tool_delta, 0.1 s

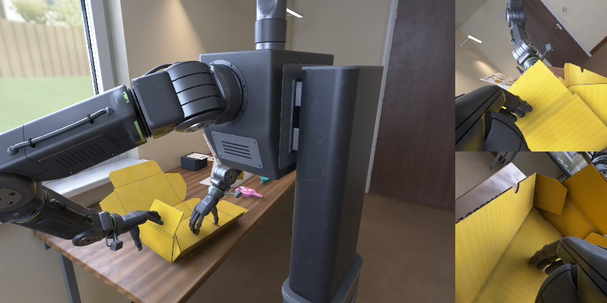R -85 539 832, -6 100 3, -72 -2 -69, 80, tips 13 -7 103, 18 85 105, 3 86 105, -11 86 102, -23 84 88. L -241 467 685, 28 88 38, -51 47 -72, 80, tips 13 7 104, 18 -85 106, 3 -87 105, -11 -87 102, -23 -86 87. Base. Camera 552, 0 29 96, 100 1 0

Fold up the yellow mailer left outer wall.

R502499510501501500498t502504501i500500500m500503501r500500500l500501500 L500495500497500499499t500500500i500499499m500500500r499500501l500500501 B500500500
